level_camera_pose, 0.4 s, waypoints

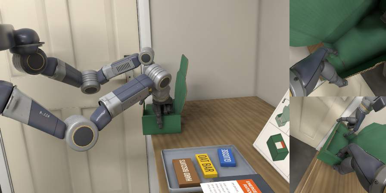R 36 386 983, 5 100 0, 8 -1 100, 9, tips 16 31 124, 23 55 124, 6 57 124, -10 43 54, -22 42 51. L 12 386 1200, -43 90 10, -90 -43 -8, 96, tips 17 9 122, 24 -101 125, 6 -107 126, -10 -40 66, -21 -39 60. Base. Camera 1247, -2 27 96, 100 6 0
R509597496505600500508499600009t500500500i500500500m500500500r500500500l500500500 L503596550457590510410457492096t500500500i500500500m500500500r500500500l500500500 B500500500

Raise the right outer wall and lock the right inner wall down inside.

R510598496505600500508500600000t500513497i499499500m500499500r500500502l501500501 L504597550457590510410457492096t500499500i494504501m501496501
